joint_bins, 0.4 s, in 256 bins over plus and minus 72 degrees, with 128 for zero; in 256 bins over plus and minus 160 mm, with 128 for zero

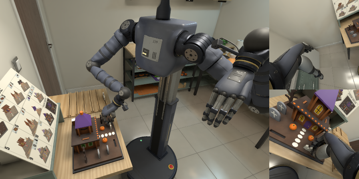R joints 45 26 -103 112 9 -100 123, 358 -82 48, -2 0 -100, 89 -45 -1, 4, tips 14 36 124, 25 54 125, 6 55 125, -10 43 56, -22 41 51. L joints -22 56 73 139 86 -109 18, 288 426 438, 0 0 -100, -100 0 0, 96, tips 15 12 123, 21 -106 124, 4 -106 125, -13 -107 122, -28 -104 102. Torso joints 889. Base. Camera 720 514 731, -58 -61 -54, -73 68 3

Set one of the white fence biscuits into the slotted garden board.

131 129 129 134 131 124 128 58 129 122 128 128 137 128 128 135 128 128 126 132 128 127 130 128 128 128 128 128 128 128 255 128 128 128 128 128 128 128 128 128 128 128 128 128 128 128 128 128 128 128
